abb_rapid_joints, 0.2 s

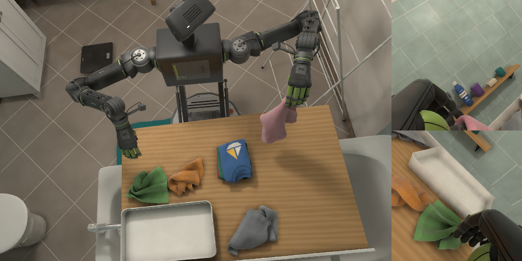R joints 80 71 -56 127 77 -84 43, 421 -258 1025, 1 0 -100, 98 20 1, 60, tips 15 9 124, 21 84 125, 4 84 125, -13 85 122, -28 87 109. L joints 78 108 -35 122 110 -46 8, 374 364 1237, 61 -20 -76, -73 23 -64, 0, tips 15 -41 124, 20 -58 125, 2 -52 128, -13 -48 122, -27 -49 110. Torso joints 359. Base. Camera 871 118 2248, -38 -9 -92, 4 99 -11
T_ROB_R: MoveAbsJ [80.2,70.8,-55.8,127.1,76.8,-84.4,42.6], vmax, fine, tool0;
T_ROB_R: g_MoveTo 59.7;
T_ROB_R: Set_thumb [15.1,9.2,124.4];
T_ROB_R: Set_index [20.7,83.7,125.2];
T_ROB_R: Set_middle [3.8,84.1,125.0];
T_ROB_R: Set_ring [-12.8,85.1,121.6];
T_ROB_R: Set_little [-27.6,87.2,109.1];
T_ROB_L: MoveAbsJ [77.5,108.2,-35.0,121.9,110.5,-46.3,8.1], vmax, fine, tool0;
T_ROB_L: g_MoveTo 0.0;
T_ROB_L: Set_thumb [15.4,-41.2,123.5];
T_ROB_L: Set_index [19.7,-58.3,124.7];
T_ROB_L: Set_middle [1.8,-51.6,127.7];
T_ROB_L: Set_ring [-12.8,-47.6,121.7];
T_ROB_L: Set_little [-27.4,-49.4,109.6];
Set_torso [358.6];
Set_base [0.0,0.0,0.0];

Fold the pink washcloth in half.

T_ROB_R: g_MoveTo 60.0;
T_ROB_R: Set_thumb [15.2,9.0,124.4];
T_ROB_R: Set_index [20.6,83.8,125.2];
T_ROB_R: Set_middle [3.8,84.3,125.0];
T_ROB_R: Set_ring [-12.8,85.2,121.6];
T_ROB_R: Set_little [-27.5,87.2,109.1];
T_ROB_L: Set_thumb [20.6,-76.2,103.7];
T_ROB_L: Set_index [20.2,-40.6,117.3];
T_ROB_L: Set_middle [4.8,-35.9,119.1];
T_ROB_L: Set_ring [-12.8,-47.5,121.7];
T_ROB_L: Set_little [-27.3,-49.4,109.6];
Set_base [0.1,-0.2,0.0];
